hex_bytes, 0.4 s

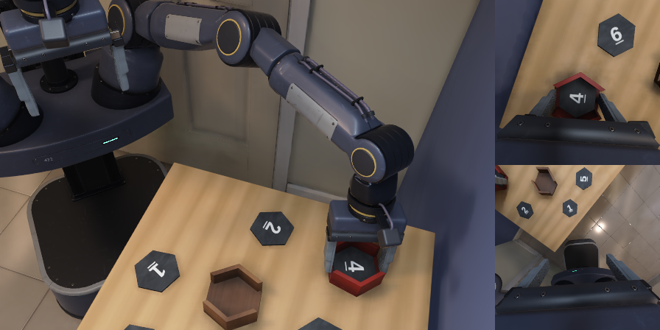R -219 410 480, 0 100 0, -89 0 -45, 110. L 194 692 382, -1 97 -24, -100 0 2, 81. Camera 714, 1 76 65, 100 -2 0

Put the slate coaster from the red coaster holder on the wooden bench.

8008008008008008000008077FC806800800800A0C
